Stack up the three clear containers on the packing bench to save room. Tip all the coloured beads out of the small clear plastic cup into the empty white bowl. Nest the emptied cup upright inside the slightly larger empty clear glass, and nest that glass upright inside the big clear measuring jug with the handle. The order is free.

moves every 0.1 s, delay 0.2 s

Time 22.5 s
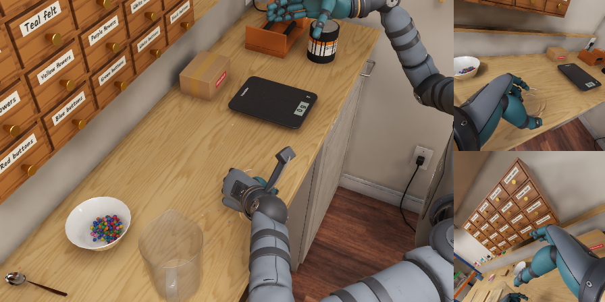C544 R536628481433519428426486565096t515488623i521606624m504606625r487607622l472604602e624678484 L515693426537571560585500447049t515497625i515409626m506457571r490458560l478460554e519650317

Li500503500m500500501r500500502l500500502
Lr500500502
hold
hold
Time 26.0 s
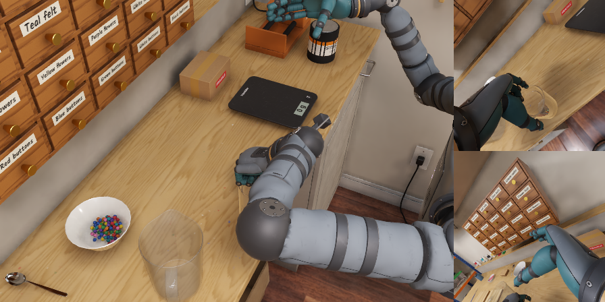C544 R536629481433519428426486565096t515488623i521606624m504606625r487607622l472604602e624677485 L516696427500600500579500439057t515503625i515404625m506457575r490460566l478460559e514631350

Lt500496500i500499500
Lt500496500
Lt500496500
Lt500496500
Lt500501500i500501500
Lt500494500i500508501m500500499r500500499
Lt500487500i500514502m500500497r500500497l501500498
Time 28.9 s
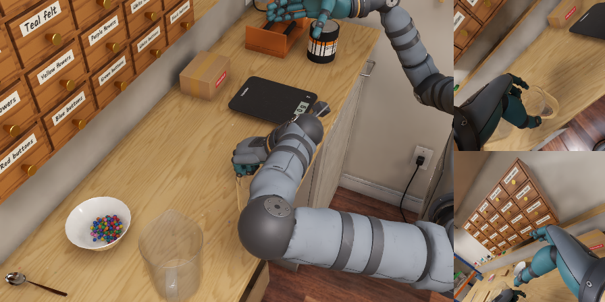C544 R536629481433519428426486565096t515488623i521606624m504606625r487607622l472604602e624677485 L514686425500600500581500441048t515494625i515406626m506455562r490458556l478458551e515626346

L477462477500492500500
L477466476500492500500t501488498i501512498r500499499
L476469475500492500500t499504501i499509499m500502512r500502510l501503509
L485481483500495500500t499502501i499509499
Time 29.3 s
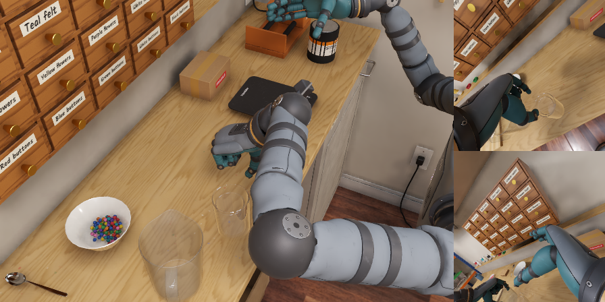C544 R536628481433519428426485565096t515488623i521606624m504606625r487607622l472604602e624677485 L504669416500600500587500451024t516477624i516422627m506455562r490458556l478458551e517619335

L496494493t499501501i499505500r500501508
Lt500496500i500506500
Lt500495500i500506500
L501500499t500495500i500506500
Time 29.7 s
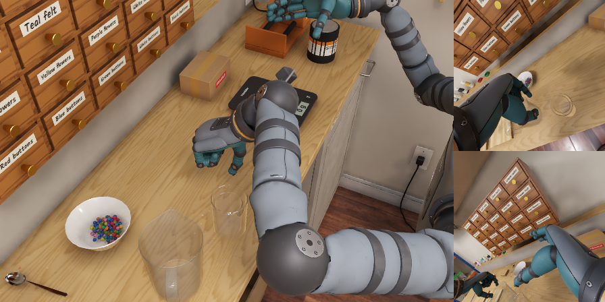C544 R536628481433519428426486565096t515488623i521606624m504606625r487607622l472604602e624677485 L497661409500600500591500458017t515477624i515433626m506457574r490460566l479462559e519617330

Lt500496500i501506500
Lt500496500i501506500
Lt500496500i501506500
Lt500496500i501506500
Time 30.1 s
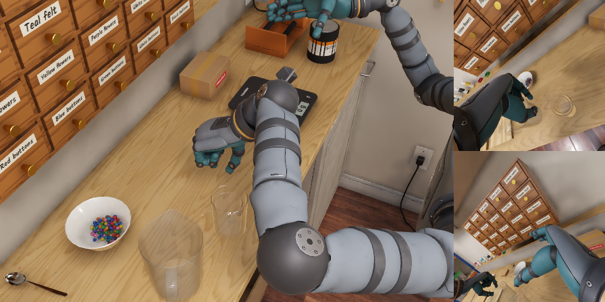C544 R536628481433519428426486565096t515488623i521606624m504606625r487607622l472604602e624677485 L497661409500600500591500458008t515471624i516440626m506457574r490460566l479461560e519617330

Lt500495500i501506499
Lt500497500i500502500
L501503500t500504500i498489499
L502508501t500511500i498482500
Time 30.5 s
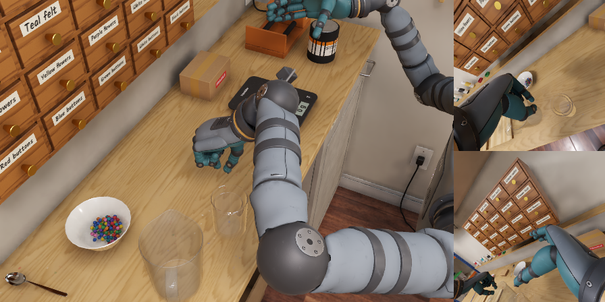C544 R536628481433519428426486565096t515488623i521606624m504606625r487607622l472604602e624677485 L497661409500600500591500458000t515466624i517447626m506457574r490460566l479461560e519617330

L503513503t500516500i499479499
L504515504t500518500i500480500
L504516504t500518500i500482500
L503517504t500518500i500482500
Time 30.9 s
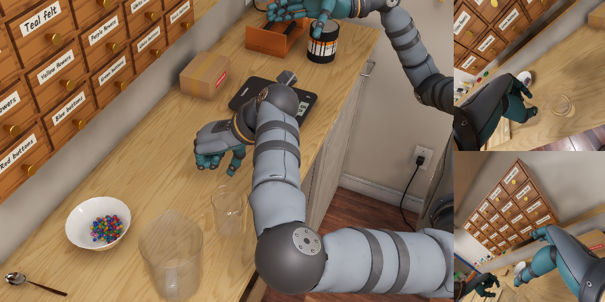C544 R536628481433519428426486565096t515488623i521606624m504606625r487607622l472604602e624677485 L497664410500600500591500458015t515475625i515432625m506457574r490460566l479461560e519618331

L503517504t500518500i500483500
L504516505t500515500i500487500
L504516504i500492500
L503516504500499500500
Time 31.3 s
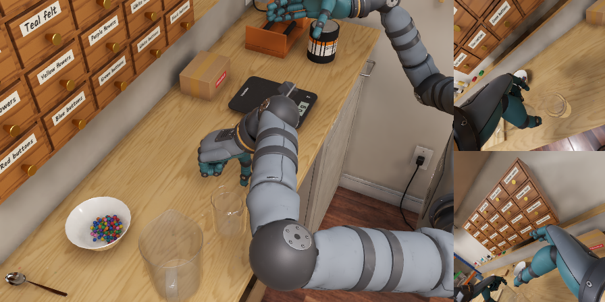C544 R536628481433519428426486565096t515488623i521606624m504606625r487607622l472604602e624677485 L499671413500600500591500458050t515498625i515408626m506457574r490460566l479461560e517621333

L503517504
L503516504
L503516504
L503515504
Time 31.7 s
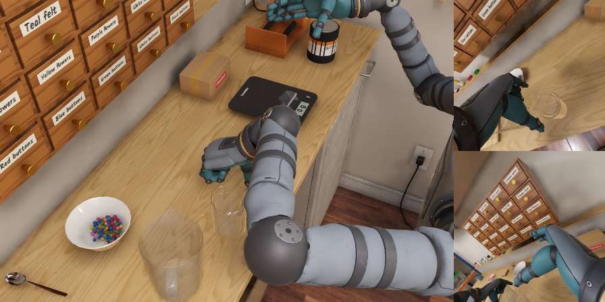C544 R536628481433519428426486565096t515488623i521606624m504606625r487607622l472604602e624677485 L500679415500600500591500458064t515507625i515400626m506457574r490460566l479461560e516624337

L503513503
L503510502
L502507501
hold
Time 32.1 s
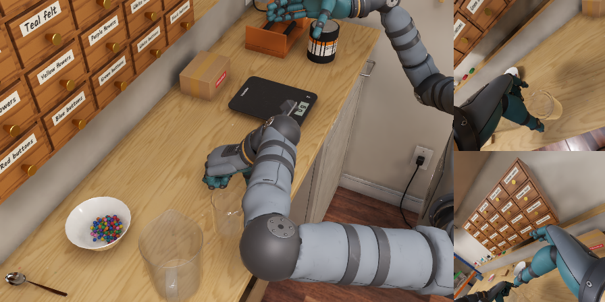C544 R536629481433519428426486565096t515488623i521606624m504606625r487607622l472604602e624677485 L501685417500600500591500458063t515507625i515400626m506457574r490460566l479461560e515627340

hold
L501506499i500499500
L501514499t500499500i500501500
L501518499t500492502i500507502m500500498r500500499l500499499
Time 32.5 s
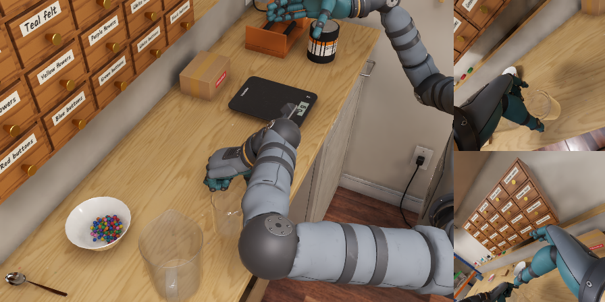C544 R536629481433519428426486565096t515488623i521606624m504606625r487607622l472604602e624677485 L501687418500600500591500458063t515507625i515400626m506457574r490460566l479461560e514628341

L501518499t500499500i500499500m500499500r501500500l500499500
L501515499t500494501i500503501m500500499r500500499l500499499
L501510499t500488502i500511502m500500497r500500497l501500497
L501505499t500503499i500497499m500500501r500500501l500500501
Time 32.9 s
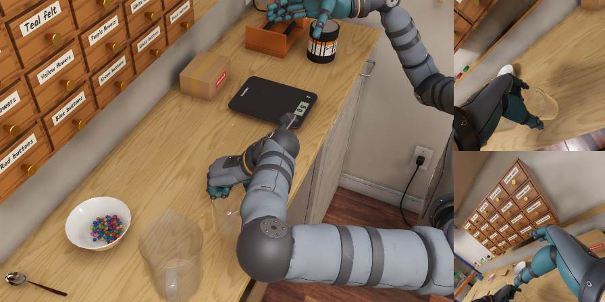C544 R536629481433519428426486565096t515488623i521606624m504606625r487607622l472604602e624677485 L501695418500600500591500458057t515502626i515405627m506456573r490460566l479461559e514631342

Lt500502499i500498499m500500501r500500501l500500501
Lt500493501i500506501m500500499r500500499l500500499
Lt500488502i500512502m500500497r500500497
Lt500495501i500505501m500500497r500500497
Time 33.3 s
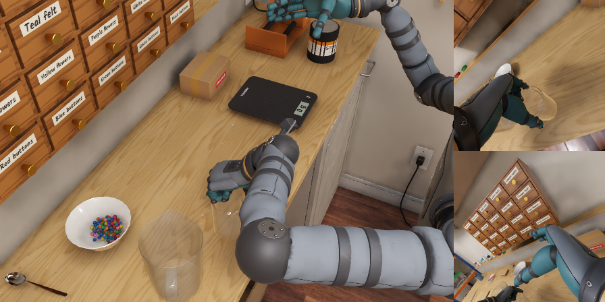C544 R536628481433519428426486565096t515488623i521606624m504606625r487607622l472604602e624677485 L501697419500600500591500458055t515501626i515405627m506456573r490460565l479461559e513633342

Lt500494501i500505501m500500497r500500497l501499498
Lt500492501i500506501m500500497r500500497l501499498
Lt500491501i500508501m500500497l500499498
Lt501490501i501510501m500500497r500499498l500500498
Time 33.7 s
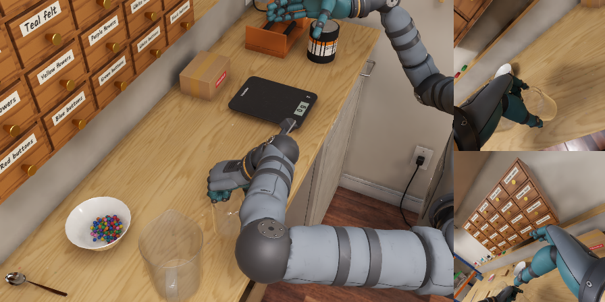C544 R536629481433519428426486565096t515488623i521606624m504606625r487607622l472604602e624677485 L501697419500600500591500458053t515499626i515406627m506456570r490460562l479460556e513633342

Lt501490501i501511502r500499498l500500498
Lt501488500i500512501m500499498l500499498
Lt501487500i500514501m500499498r499499498
Lt501486500i500515501m500499498l500499498
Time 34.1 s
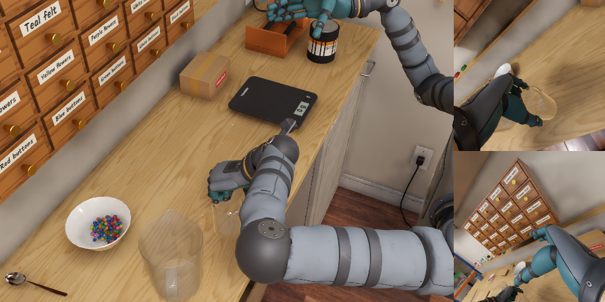C544 R536629481433519428426486565096t515488623i521606624m504606625r487607622l472604602e624677485 L502697418500600500591500458051t515497626i516407627m506456566r490459559l479460553e513633342

Lt501485500i501515501r500499498
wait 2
L500486497
L498470496e503483494
L492458493501498500500t500484500i500516500m500500499r499499499e505478491
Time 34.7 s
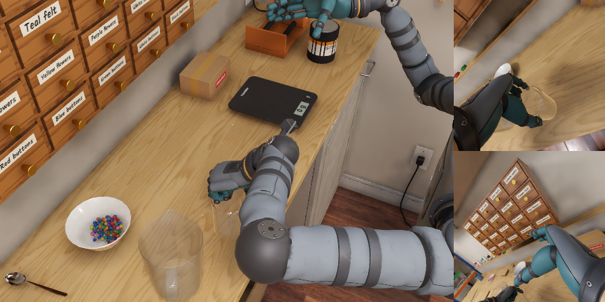C544 R536628481433519428426486565096t515488623i521606624m504606625r487607622l472604602e624677485 L502697418500600500591500458050t515497626i516408627m506455564r490458556l478458551e513633342

L488453489500497500500
L486452486500497500500
L485452486500496500500
L484454485500495500500
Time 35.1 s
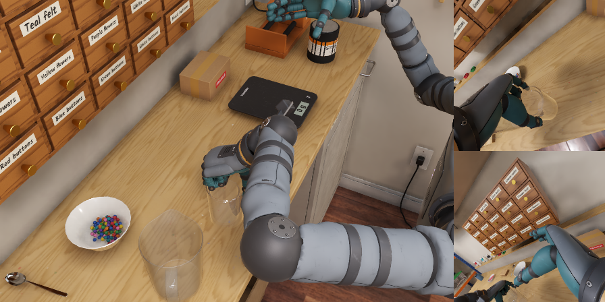C544 R536629481433519428426486565096t515488623i521606624m504606625r487607622l472604602e624677484 L499684416500600500592500460050t516497626i516409627m506455563r490457556l478458551e515625338

L483457482500495500500
L480463475500494500500
L477471469500494501500
L476483464500494501500
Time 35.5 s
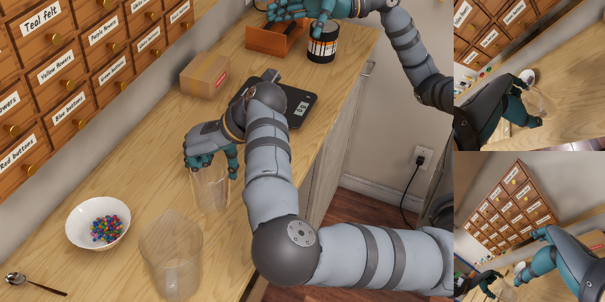C544 R536629481433519428426486565096t515488623i521606624m504606625r487607622l472604602e624677484 L491662409501600500594500467050t515497626i515409627m506455563r489457556l478458551e518618332

L476493462500495500500
L480499466500497500500
L484501472500497500500
L488502479
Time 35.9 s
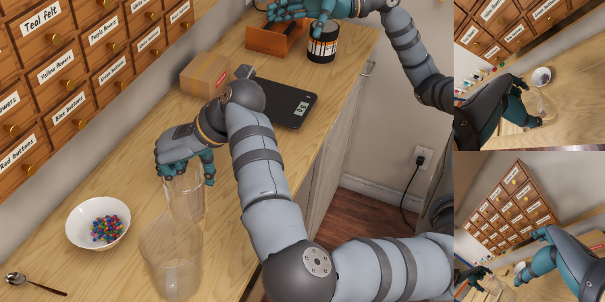C544 R536628481433519428426486565096t515488623i521606624m504606625r487607622l472604602e624677484 L480654395500600500597500475050t515497626i515409627m506455563r489457556l478458551e521618323

L491501485500499501500e503501493
L496500491
hold
hold
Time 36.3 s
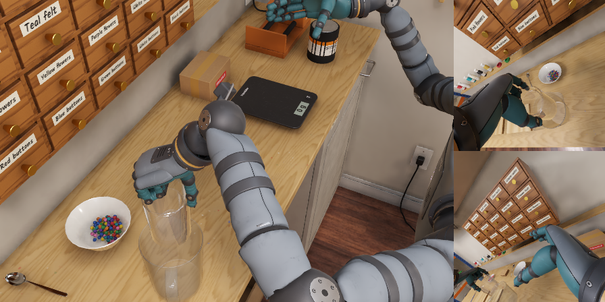C544 R536628481433519428426486565096t515488623i521606624m504606625r487607622l472604602e624677484 L474655385500600500598500478050t515497626i515409627m506455563r489457556l478458551e522621317

hold
L501499500
hold
L501499500
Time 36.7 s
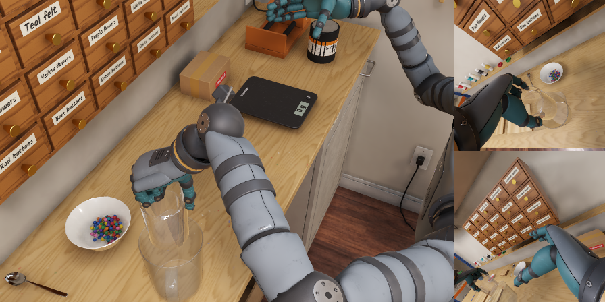C544 R536628481433519428426486565096t515488623i521606624m504606625r487607622l472604602e624677485 L474655384500600500598500478050t515497626i515409627m506455563r489457556l478458551e523621316

hold
L502499500
hold
hold
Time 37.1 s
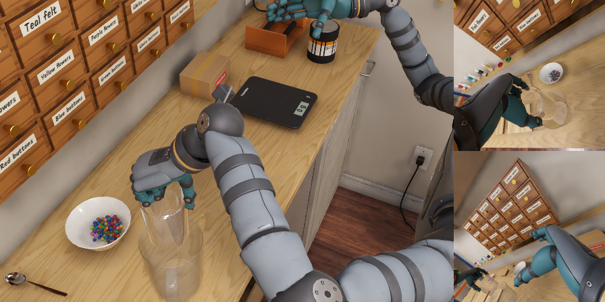C544 R536628481433519428426486565096t515488623i521606624m504606625r487607622l472604602e624677485 L473655385500600500598500478050t515497626i515409627m506455563r489457556l478458551e523621317

L501507500
L501517500
L501525499
L501529499
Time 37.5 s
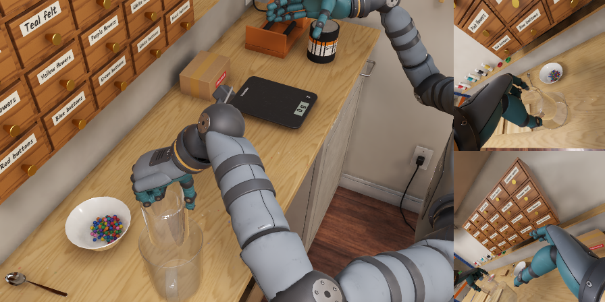C544 R536628481433519428426486565096t515488623i521606624m504606625r487607622l472604602e624677485 L474656385500600500598500478050t515497626i515409627m506455563r489457556l478458551e522621316

L501530499
L501528500
L502525500
L502522499
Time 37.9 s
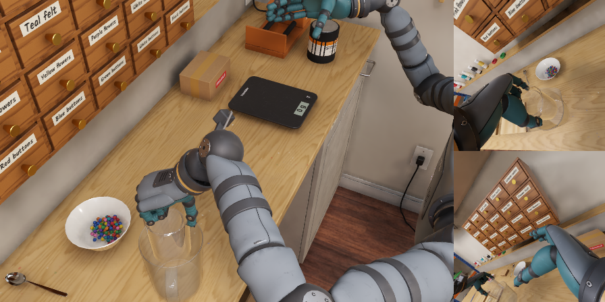C544 R536628481433520428426486565096t515488623i521606624m504606625r487607622l472604602e624677485 L473669385500600500598500478050t515497626i515409627m506455563r489457556l478458551e522626315

L501518499
L501514499
L501512499
L501510499
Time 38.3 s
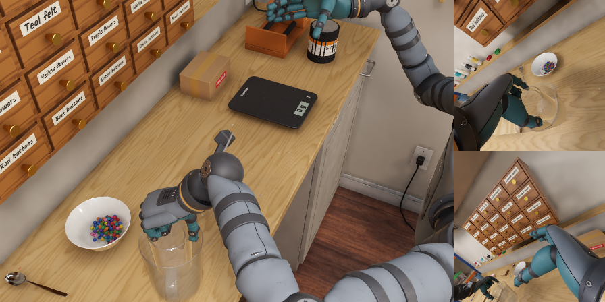C544 R536628481433519428426486565096t515488623i521606624m504606625r487607622l472604602e624677485 L474680385500600500598500478050t515497626i515409627m506455563r489457556l478458551e521630315

L502510500
L501510500
L501509500
L501508499
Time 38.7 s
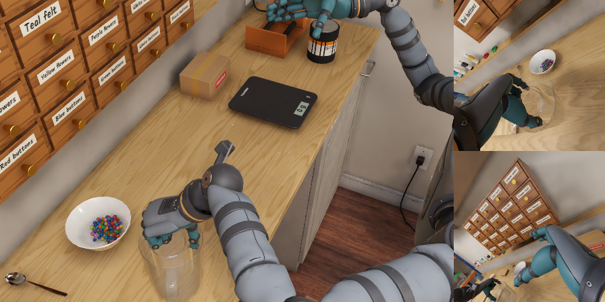C544 R536628481433520428426486565096t515488623i521606624m504606625r487607622l472604602e624677485 L474685385500600500598500478050t515497626i515409627m506455563r489457556l478458551e521632315

L501507499
L502506499
L501504499
L501504500t500488500i500511501
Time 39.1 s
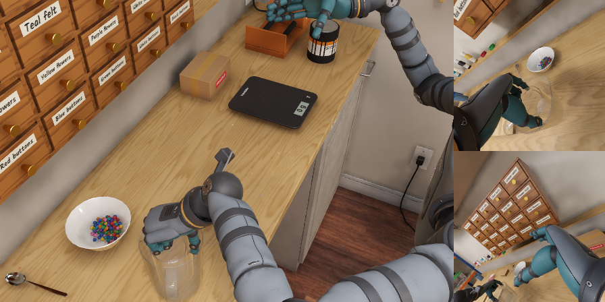C544 R536628481433519428426486565096t515488623i521606624m504606625r487607622l472604602e624677485 L474690385500600500598500478050t515497626i515409627m506455563r489457556l478458551e520634315

Lt500496500i500504500
Lt500501500i500499500
L501499499t500501500i500499500
Lt500502501i500499501
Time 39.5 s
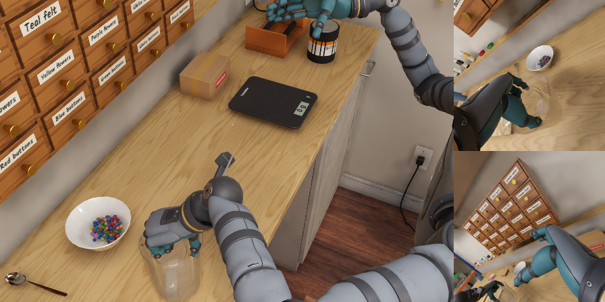C544 R536628481433519428426486565096t515488623i521606624m504606625r487607622l472604602e624677485 L474692385500600500598500478050t515497625i515409627m506455563r489457556l478458551e520634315

Lt500502500i500499500m500500501r500500501
Lt500504500i500497500m500501505r500501502l500500503
Lt500507498i500493498m500501511r501503510l501503509
Lt500501500i500496499m500501508r500502508l501502507
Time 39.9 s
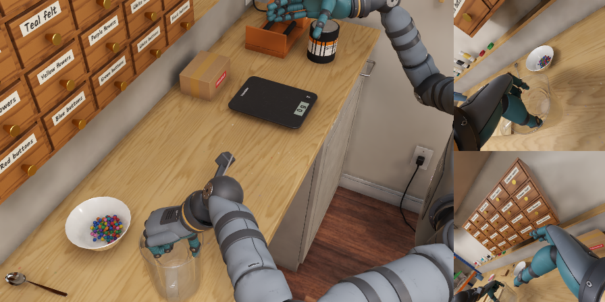C544 R536628481433519428426485565096t515488623i521606624m504606625r487607622l472604602e624677485 L474692385500600501598500478053t515499626i515407627m506455563r490457556l478458551e520634315

Lt500496500i500502500m500500501r500500502l501501502
Lt500492501i500505501m500500497r500500497l501500497
Lt500486501i500512501m500500497r500500497l501500497
Lm500500497r500500497l500500498
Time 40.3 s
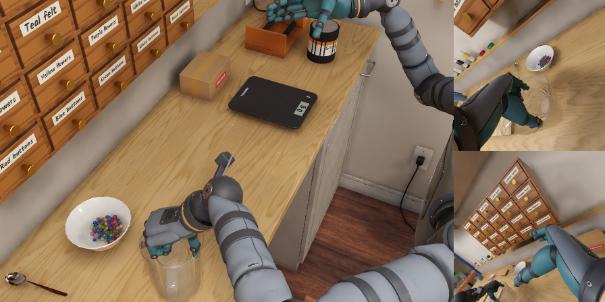C544 R536628481433519428426486565096t515488623i521606624m504606625r487607622l472604602e624677485 L474692385500600500598500478052t515499626i515409628m506456572r490459564l479461558e520634315

Lt501491500i501509500m500500497r500500497l500500498
Lt501493499i501506500m500500497l500500498
Lm500500497r500499498l500499498
Lm500500497r500499498l500499498
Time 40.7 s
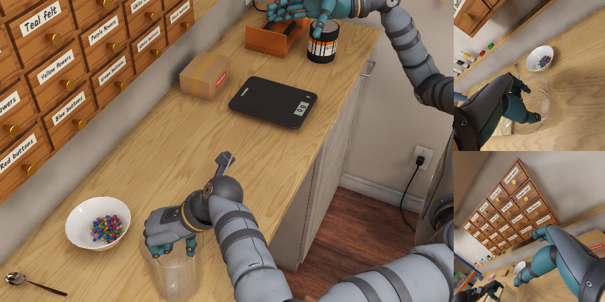C544 R536628481433519428426485565096t515488623i521606624m504606625r487607622l472604602e624677485 L474691385500600500598500478036t515488627i515418628m506456567r490460560l479461555e520634315

Lt500497500i500504500m500499498
Lt500500501i500501500m500499498r500499499l500499498
L501498499l500499499
L501488499t500495500i500505500r499499499e500491503
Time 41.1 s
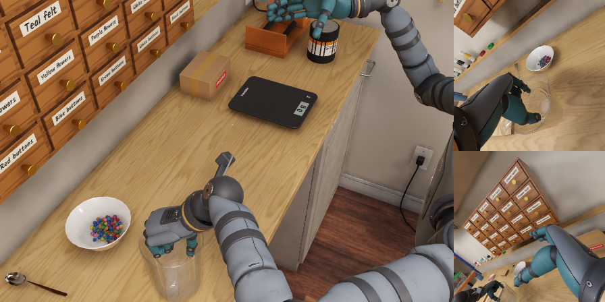C544 R536628481433519428426486565096t515488623i521606624m504606625r487607622l472604602e624677485 L474691385500600500598501478036t515487626i515417628m506456564r490459557l478460552e520634315

L501475499r499499499e501488502
L501464500i500503500e502486501
L502460497t500519498i500482497m500501512r500502510l501502509e503487499
L505468493502500501500m500501508r500502507l501502506
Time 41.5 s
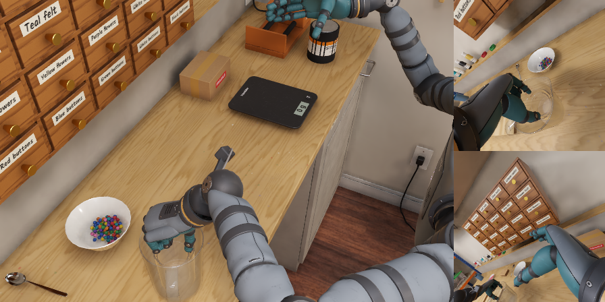C544 R536628481433519428426486565096t515488623i521606624m504606625r487607622l472604602e624677485 L474686385500600500598500478031t515484627i515421628m506455563r490458556l478459551e521631315

L504485494m500500506
L502497498501500501500m500500504r500500502l500500502
hold
Lr500500502
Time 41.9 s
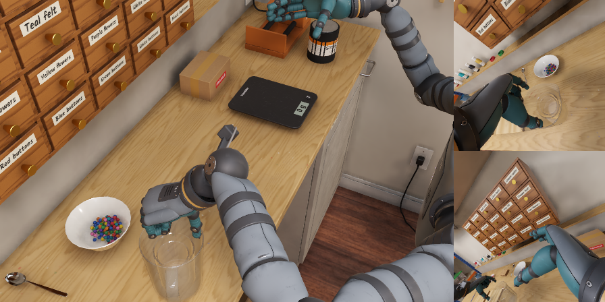C544 R536628481433519428426485565096t515488623i521606624m504606625r487607622l472604602e624677484 L475674383499600502598502478056t515501625i515405626m506456571r490460563l479461557e523628312

L501500499
L503497497501500501500r500500501
L507488490504500502500
L511481481507500504500
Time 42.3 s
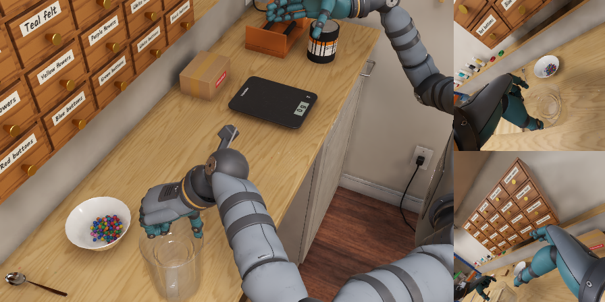C544 R536628481433519428426486565096t515488623i521606624m504606625r487607622l472604602e624677484 L475674384498600502598502478058t515503625i515404625m506457575r490460565l478461559e523628312

L516481473510500506500
L519483470512500508500
L519487472511500507500
L516489477509500506500
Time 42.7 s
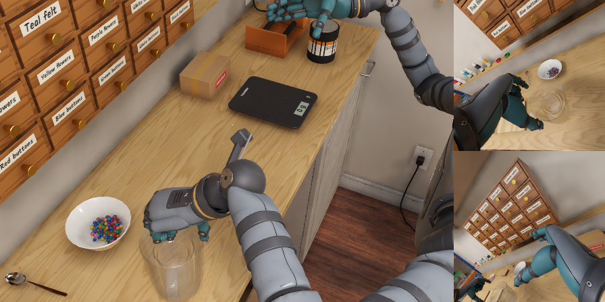C544 R536628481433519428425486565096t515488623i521606624m504606625r487607622l472604602e624677484 L479667377492599512597510479058t515503625i515404625m506457575r490460566l478461559e530631301

L512492483507500504500
L508494488505500503500
L505497494
hold
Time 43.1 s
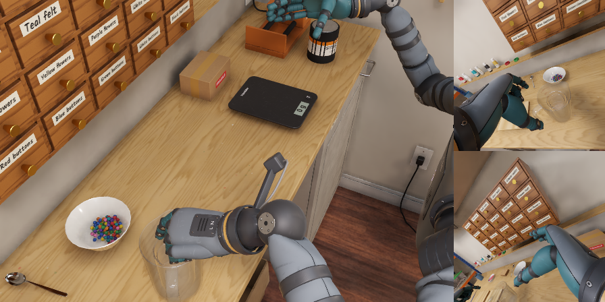C544 R536628481433520428425485565096t515488623i521606624m504606625r487607622l472604602e624677484 L485662367483595527596523481058t515503625i515404625m506457575r490460566l478461559e543639288

L501500500
hold
hold
hold
